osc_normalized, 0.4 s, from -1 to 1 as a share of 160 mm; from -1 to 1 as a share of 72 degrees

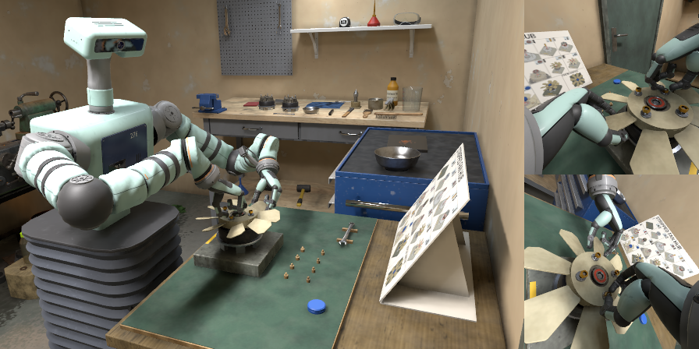R 430 -36 137, 0 -1 -100, 81 59 -1, 3, tips 14 28 90, 15 49 92, 5 37 53. L 463 74 120, -26 -59 -76, -92 40 0, 20, tips 13 -16 105, 13 -62 106, 5 -36 61. Base. Camera 885 -912 583, -37 87 -32, 93 37 -4

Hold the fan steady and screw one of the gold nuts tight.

[0.008, 0.006, -0.003, -0.003, -0.004, 0.653, 0.86, 0.000, 0.000, 0.000, -0.007, 0.022, 0.000, 0.000, -0.006, 0.026, 0.000, 0.000, 0.000, 0.000, 0.000, 0.000, 0.53, 0.000, 0.000, 0.000, 0.000, 0.000, 0.000, 0.000, 0.000, 0.000, 0.000, 0.000, 0.000]
